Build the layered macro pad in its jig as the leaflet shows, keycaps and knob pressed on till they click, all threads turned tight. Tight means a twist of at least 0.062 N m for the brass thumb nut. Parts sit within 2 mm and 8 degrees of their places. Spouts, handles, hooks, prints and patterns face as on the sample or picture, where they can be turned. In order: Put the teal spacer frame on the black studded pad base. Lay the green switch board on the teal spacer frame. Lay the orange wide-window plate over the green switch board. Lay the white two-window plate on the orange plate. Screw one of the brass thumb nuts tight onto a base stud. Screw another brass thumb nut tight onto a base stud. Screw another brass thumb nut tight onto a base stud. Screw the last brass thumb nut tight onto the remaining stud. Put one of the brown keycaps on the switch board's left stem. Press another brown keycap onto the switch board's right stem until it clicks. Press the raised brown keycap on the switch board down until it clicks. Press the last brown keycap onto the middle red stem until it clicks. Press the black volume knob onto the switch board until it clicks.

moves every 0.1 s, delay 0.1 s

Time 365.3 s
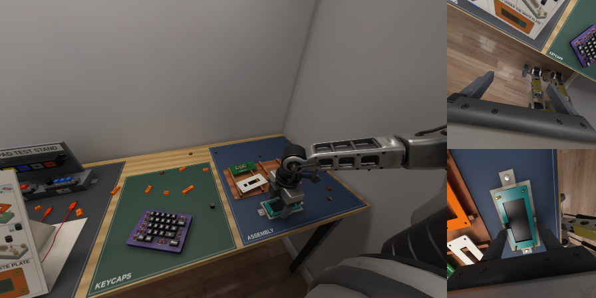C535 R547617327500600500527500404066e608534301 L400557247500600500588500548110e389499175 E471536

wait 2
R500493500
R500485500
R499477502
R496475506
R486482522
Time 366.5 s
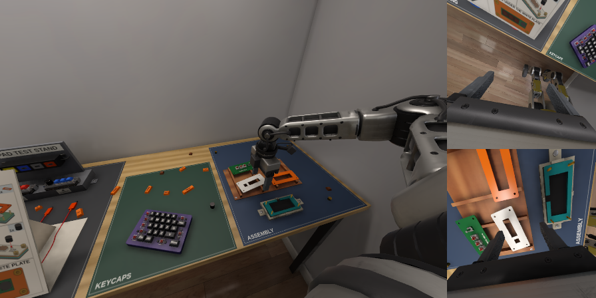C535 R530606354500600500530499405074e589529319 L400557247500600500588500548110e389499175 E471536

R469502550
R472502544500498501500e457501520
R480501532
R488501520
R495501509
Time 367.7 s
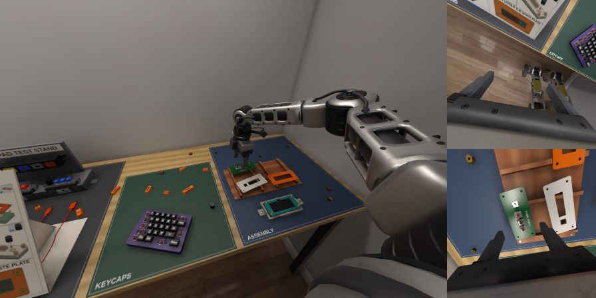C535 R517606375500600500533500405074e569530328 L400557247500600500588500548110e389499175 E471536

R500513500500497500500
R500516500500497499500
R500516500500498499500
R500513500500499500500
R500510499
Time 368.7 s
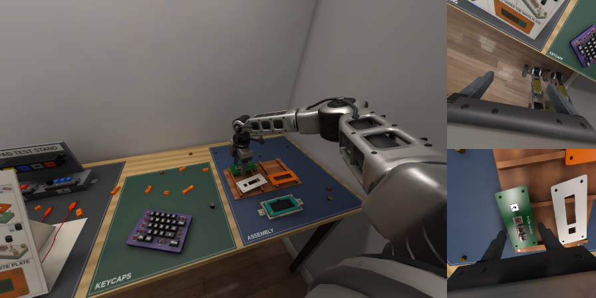C535 R517615375500600500537500407054e567534329 L400557247500600500588500548110e389499175 E471536

hold
hold
R500500500500500500492
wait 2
R500492500
R500484499
R503478495
R507477489
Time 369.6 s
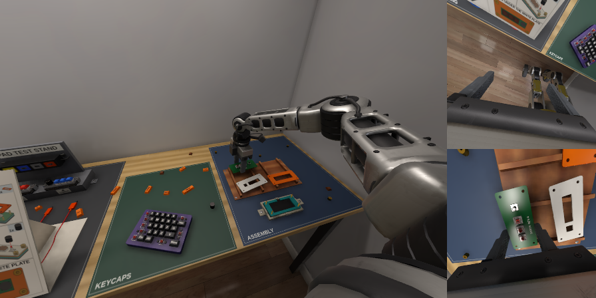C535 R517611374500600500537500407053e569532328 L400557247500600500588500548110e389499175 E471536

R516485475500501500500
R525495460500502500500
R529500453499503500500
R529500453499503500500e541498475
R529500453499503500500
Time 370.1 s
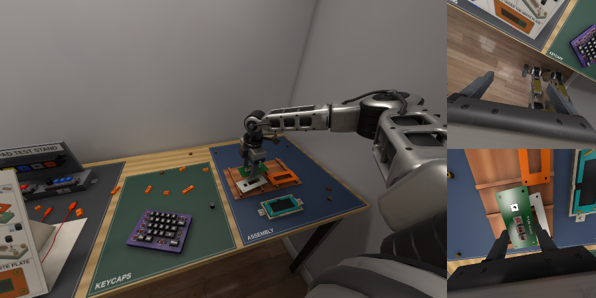C535 R528605356500600500534500406053e589529318 L400557247500600500588500548110e389499175 E471536

R529500453499503500500
R530501453499503500500
R528501455500502500500
R521504465500502500500
R514507478
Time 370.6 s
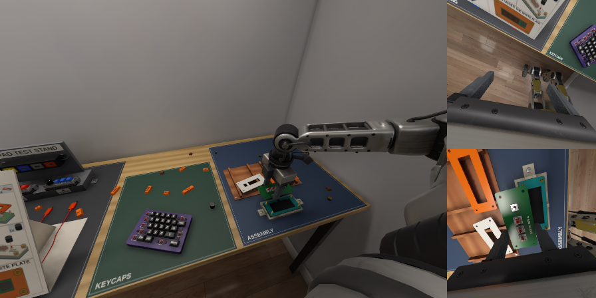C535 R544606332499600501529501404053e608533300 L400557247500600500588500548110e389499175 E471536

R507511490
R503512496499500499500
hold
R500502500
hold
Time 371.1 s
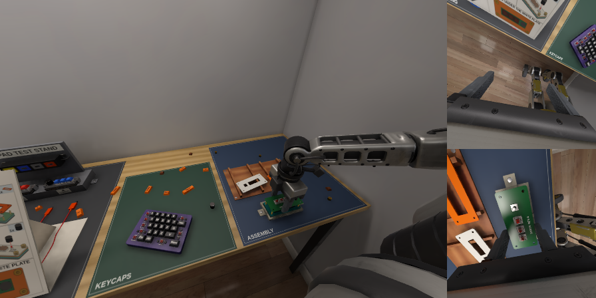C535 R547610327500600500528500404053e609534299 L400557247500600500588500548110e389499175 E471536

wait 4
R499501501
R499503501
R500505500
R500505500
R500505500
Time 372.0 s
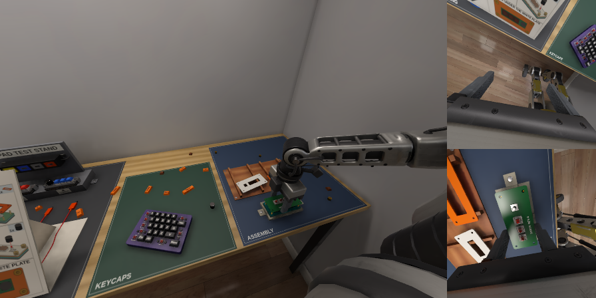C535 R547612328500600500528499404053e608534299 L400557247500600500588500548110e389499175 E471536

R500506500
R500506500
R500505500
R500505500
R500505500
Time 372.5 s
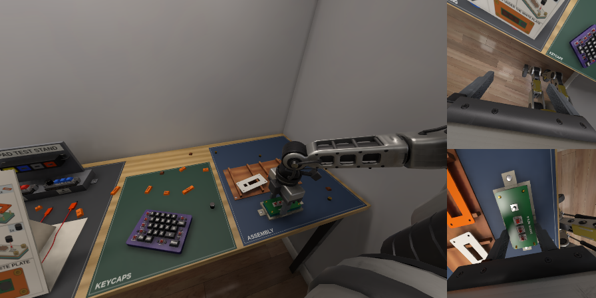C535 R546615328500600500528500404053e608534300 L400557247500600500588500548110e389499175 E471536

R500504500500500500513
R500502500
hold
hold
hold
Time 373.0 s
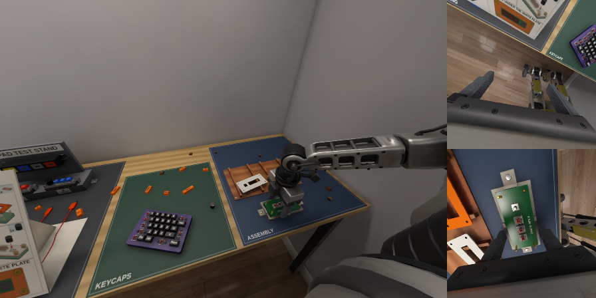C535 R546616328500600500528500404066e608534301 L400557247500600500588500548110e389499175 E471536

hold
R500492500
R500483501
R502477505
R505476513500500500508
R511485533
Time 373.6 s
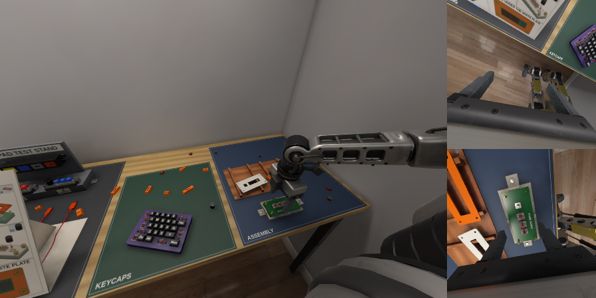C535 R547607330500600500528500404074e609534298 L400557247500600500588500548110e389499175 E471536

R517495551
R519501557
R518502554
R514501540e488494514 Le500500499
R509500525501500500500
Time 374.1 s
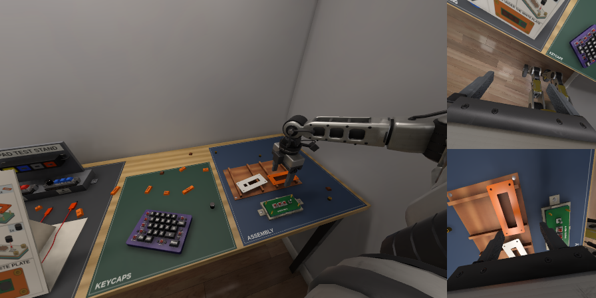C535 R556607356500600499528499404074e603532306 L400557247500600500588500548110e389499175 E471536

R504500512
R501501503
hold
hold
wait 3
R500506500500500500492
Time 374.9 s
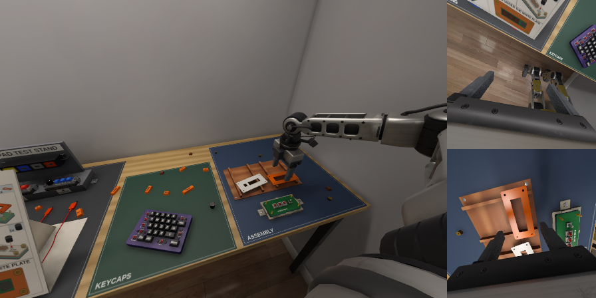C535 R557606360500600500528500404074e602531307 L400557247500600500588500548110e389499175 E471536

R501512500
R501515500
R500515500
R500513500
R500510500
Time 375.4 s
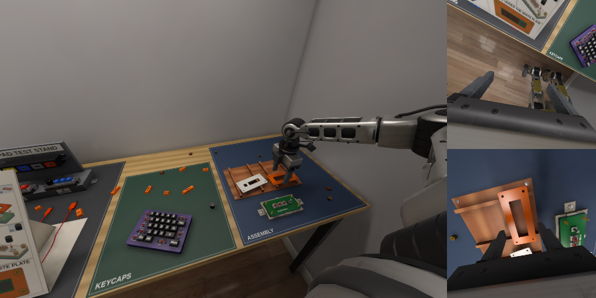C535 R557613360500600500528500404066e601532309 L400557247500600500588500548110e389499175 E471536

hold
R500502500
hold
R500500500500500500482
hold
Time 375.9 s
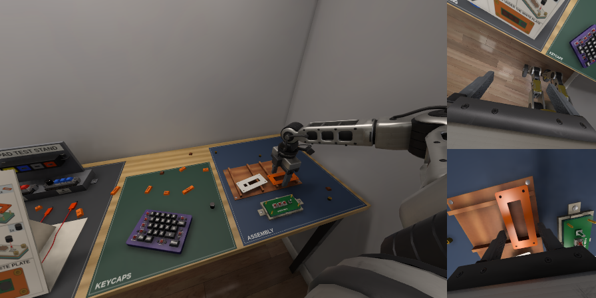C535 R557615360500600500528500404064e601533309 L400557247500600500588500548110e389499175 E471536

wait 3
R500500500500500500492
hold
hold
R500491500
R500483499
R498478493
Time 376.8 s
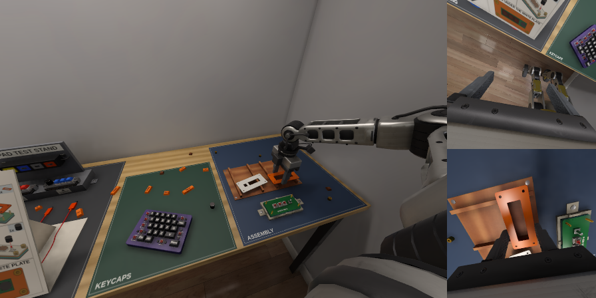C535 R557611360500600500528500404053e602532308 L400557247500600500588500548110e389499175 E471536

R494479484
R489486468
R484495454
R482500447
R483501448
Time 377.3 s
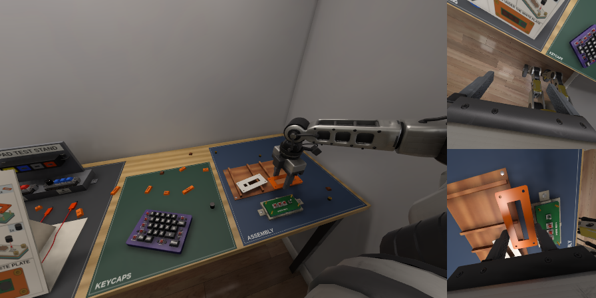C535 R551605341500600501528500404053e608533300 L400557247500600500588500548110e389499175 E471536

R486504459
R490508472
R495511486
R499511495
R501508499
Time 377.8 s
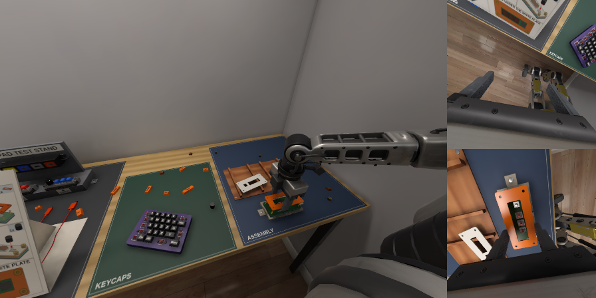C535 R547610327500600500528500404053e609534298 L400557247500600500588500548110e389499175 E471536

R500503501
hold
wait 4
R500501500
R500503499
R499504499500499500500
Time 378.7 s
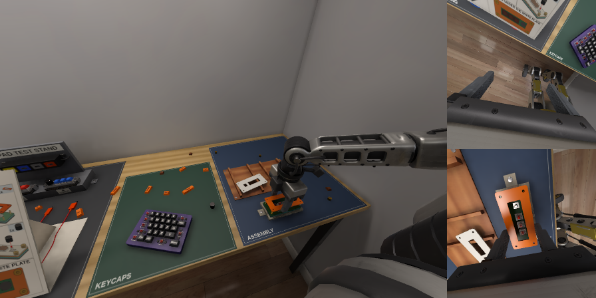C535 R547611328500600500528500404053e609534299 L400557247500600500588500548110e389499175 E471536

R499505500
R500505501
R500505500
R500505500
R500505500
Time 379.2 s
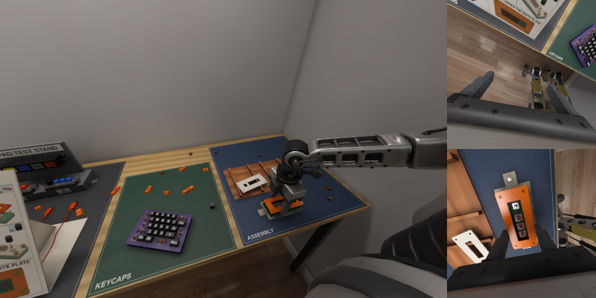C535 R546613327500600500529500404053e608534300 L400557247500600500588500548110e389499175 E471536

R500505500
R500505500
R500504500500500500513
hold
hold
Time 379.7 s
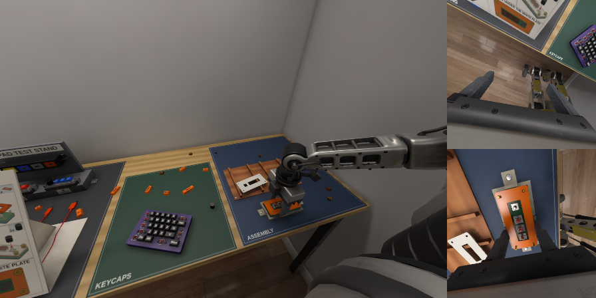C535 R546616327500600500529500404066e608534300 L400557247500600500588500548110e389499175 E471536

hold
hold
hold
R500492500
R500483500
R496478503
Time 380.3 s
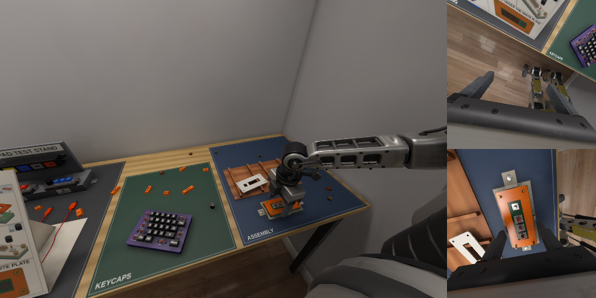C535 R546612328500600500529500404066e609534299 L400557247500600500588500548110e389499175 E471536

R490478510500498500508
R477485525500494500500e480491527 Le500500499
R464495538500491500500e464487542
R459500543500490500500e456489544
R462502539500491500500e457493536
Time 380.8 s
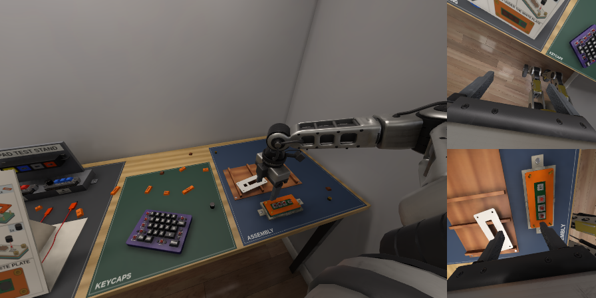C535 R533606342500600500540500408074e595530314 L400557247500600500588500548110e389499175 E471536

R472502528500493500500
R483501518500496500500
R492500508
R498500502501499501500
hold
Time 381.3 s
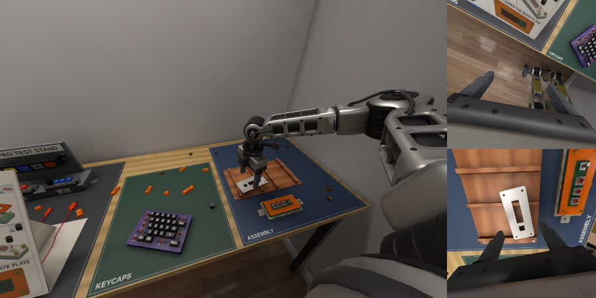C535 R524607351500600500547500411074e585529321 L400557247500600500588500548110e389499175 E471536

R501500500500500500500
hold
hold
hold
R500506500500501500492
R500512501
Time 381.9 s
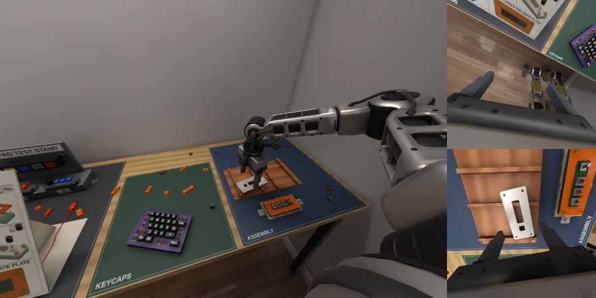C535 R524607351500600500546500411074e585529321 L400557247500600500588500548110e389499175 E471536

R500516501
R500516501
R501513501
R500510500
R500505500
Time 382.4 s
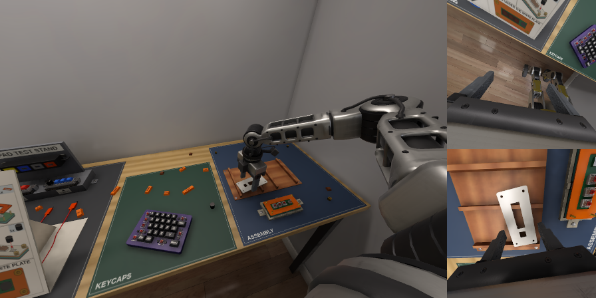C535 R524614351500600500546500411066e584532322 L400557247500600500588500548110e389499175 E471536

hold
hold
R500500500500501500482
hold
R500500500500500500500
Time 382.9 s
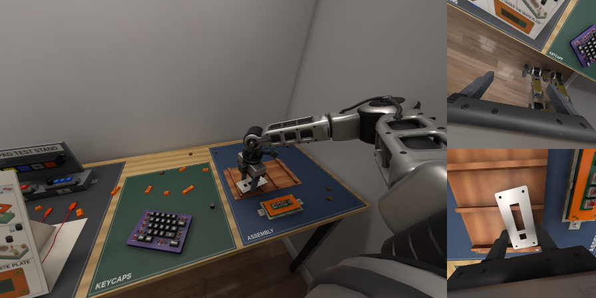C535 R524615351500600500545500411054e584532322 L400557247500600500588500548110e389499175 E471536

hold
hold
R500500500500500500490
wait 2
R500492500
R500484500500499500500
R502478498500494500500
R505478496500486500500
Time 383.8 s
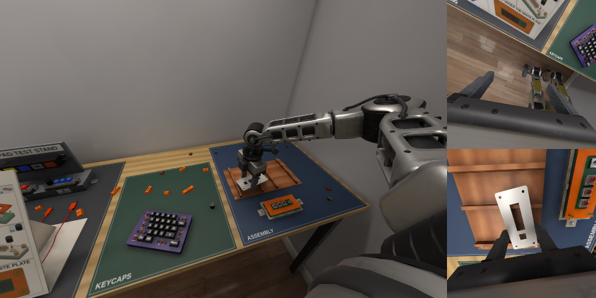C535 R524609351500600500549500413054e585530321 L400557247500600500588500548110e389499175 E471536

R511486493500471500500
R517495490500457500500e517497488
R519500488500451500500e518499487
R518501487500449500500e518501486
R519501486500449500500
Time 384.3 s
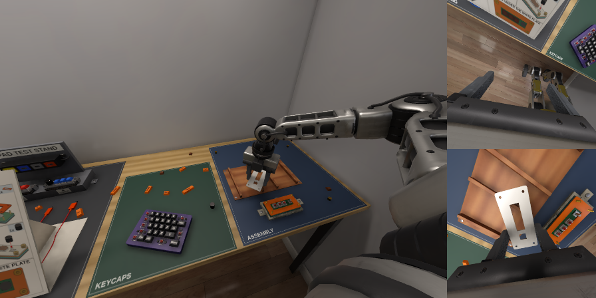C535 R533606346500600500595500470054e594529315 L400557247500600500588500548110e389499175 E471536

R519500487500449500500
R519499488500449500500
R519500487500448499500
R519501487500448499500
R519500487500449500500
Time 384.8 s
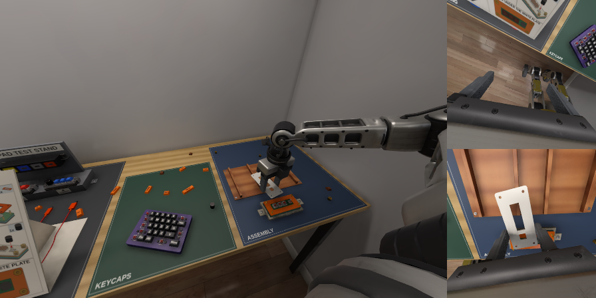C535 R543606339500600500579500561054e604532305 L400557247500600500588500548110e389499175 E471536

R519500488500449500500
R518500487500449500500
R518500487499449500500
R518501488499451500500
R514504491500461500500
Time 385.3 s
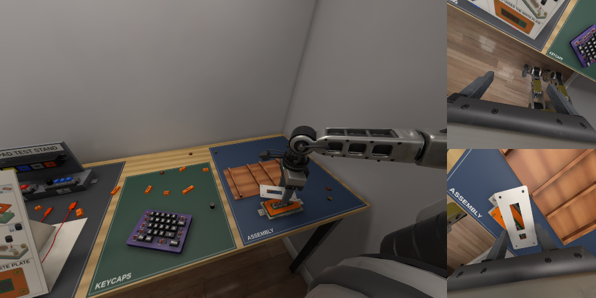C535 R553606332500600500497500600054e612534294 L400557247500600500588500548110e389499175 E471536

R510508494500474500500
R505510497500486499500
R501511499
hold
R500503500
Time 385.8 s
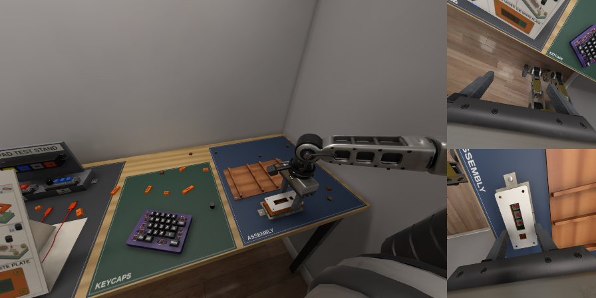C535 R556610330501600500472500596054e613535292 L400557247500600500588500548110e389499175 E471536

hold
R500500500500500501500
hold
hold
hold
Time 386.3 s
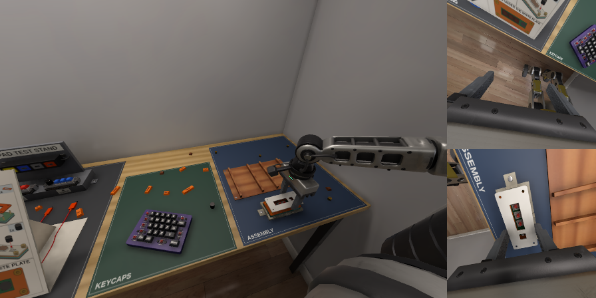C535 R556610330500600500472500596054e613535292 L400557247500600500588500548110e389499175 E471536

R500501500
R499503501
R499504501
R499505500
R500505500
R500500500
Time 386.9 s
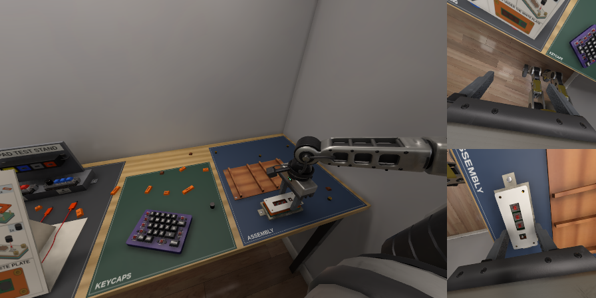C535 R555612331500600500472500596054e613535293 L400557247500600500588500548110e389499176 E471536

hold
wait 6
R500500499
R500501499
R500503500
R500505500
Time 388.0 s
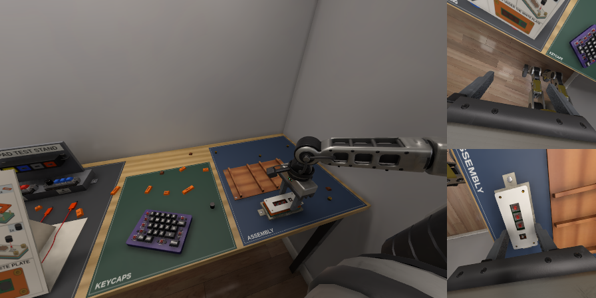C535 R555612330500600500472500596054e613535293 L400557247500600500588500548110e389499175 E471536

R500505500
R500505500
R500504500500500500513
R500503500
hold
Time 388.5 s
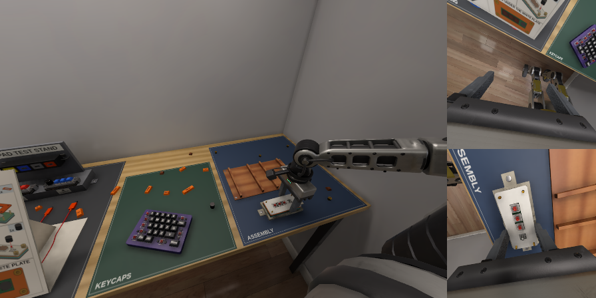C535 R555615330500600500472500596066e612535293 L400557247500600500588500548110e389499175 E471536

hold
R500499500
R500493500
R501486500
R506480501
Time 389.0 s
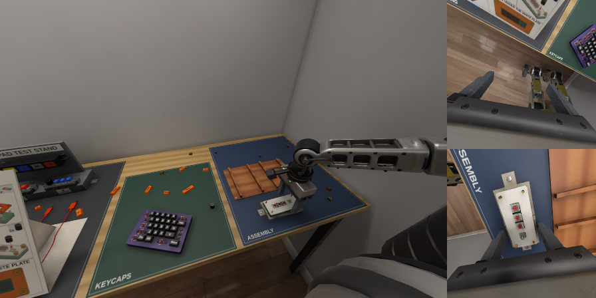C535 R556612330500600500472500596067e613535292 L400557247500600500588500548110e389499175 E471536

R514479502500500500460
R532487505500500499460
R550497508500500499460
R560503509500500500500e512504464
R561504509e509506468
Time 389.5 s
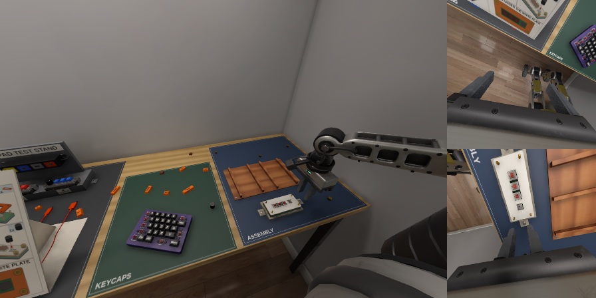C535 R575607333500600500472500596024e619535278 L400557247500600500588500548110e389499175 E471536

R557504509
R550504508
R536502506
R523501504
R510501502
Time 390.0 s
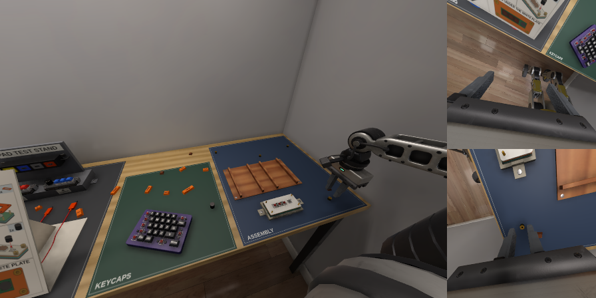C535 R599608337500600500472500596024e620536270 L400557247500600500588500548110e389499175 E471536

R503500500
hold
hold
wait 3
R499509500500500500496
R499517501e499503504
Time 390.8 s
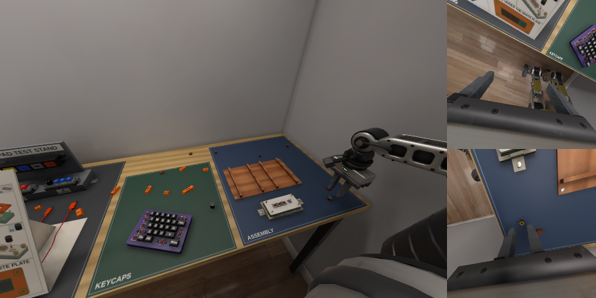C535 R599609337500600500472500596022e620536271 L400557247500600500588500548110e389499175 E471536

R500518501
R500516501
R500514500
R500511500
R500506500
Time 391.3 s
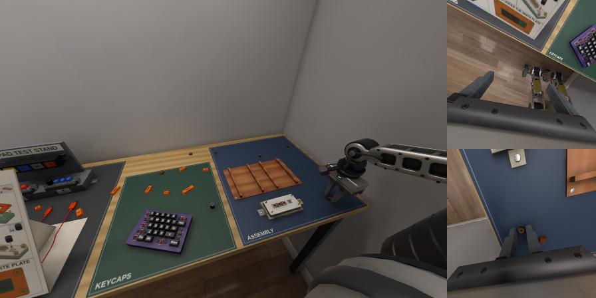C535 R599618337500600500472500596020e620536273 L400557247500600500588500548110e389499175 E471536

hold
hold
R500500500500500500488
hold
R500500500500500500496
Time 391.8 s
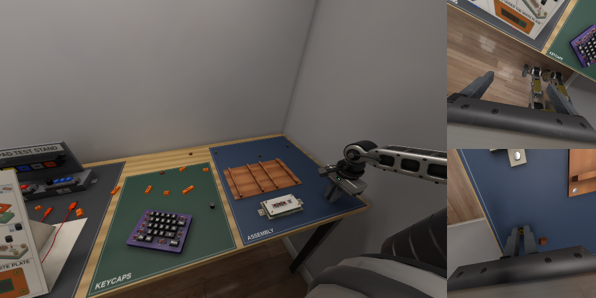C535 R599618337500600500472500596011e620536274 L400557247500600500588500548110e389499175 E471536

hold
R500500500500500500496
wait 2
R500492500
R500483500
R498476500500498500500
R495474500500494500500
R487479501500482500500e500502499
